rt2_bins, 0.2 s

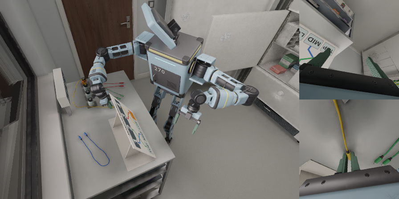R 476 -248 15, -20 28 -94, -80 -60 0, 11. L 441 339 199, 42 -1 -91, 1 100 -1, 110. Base. Camera 1050 454 1031, -59 -36 -73, -56 83 5

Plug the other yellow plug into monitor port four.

0 128 128 133 128 128 128 255 128 128 128 128 128 128 0 128 128 128
